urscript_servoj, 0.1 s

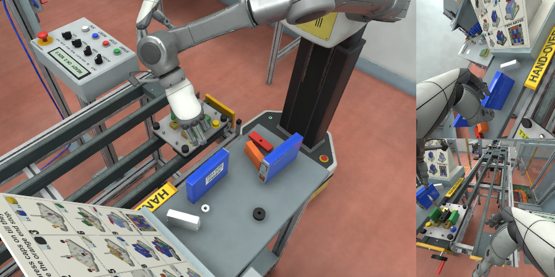R joints 44 65 -22 105 -97 82 -127, 564 -229 173, -25 46 -85, 96 -1 -29, 104, tips 9 -10 133, 25 112 135, 7 113 135, -11 113 131. L joints 112 22 -119 66 110 -95 121, 723 130 158, -26 7 -96, -28 -96 0, 32, tips 15 -26 134, 26 -75 135, 7 -75 135, -11 -44 71. Torso joints 701. Base. Camera 1049 573 815, -41 -48 -78, -77 64 0
servoj([0.7647, 1.1340, -0.3809, 1.8319, -1.6860, 1.4377, -2.2160]) # right
rq_move(0) # right
set_thumb([0.009, -0.010, 0.133]) # right
set_index([0.025, 0.112, 0.135]) # right
set_middle([0.007, 0.113, 0.135]) # right
set_ring([-0.011, 0.113, 0.131]) # right
servoj([1.9507, 0.3786, -2.0821, 1.1537, 1.9215, -1.6605, 2.1152]) # left
rq_move(175) # left
set_thumb([0.015, -0.026, 0.134]) # left
set_index([0.026, -0.075, 0.135]) # left
set_middle([0.007, -0.075, 0.135]) # left
set_ring([-0.011, -0.044, 0.071]) # left
set_torso([0.701])
set_base([0.000, 0.000, 0.0000])

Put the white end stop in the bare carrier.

servoj([1.9527, 0.4624, -2.1045, 1.2427, 1.7923, -1.5224, 2.0426]) # left
set_thumb([0.014, -0.026, 0.134]) # left
set_base([0.000, 0.000, 0.0001])
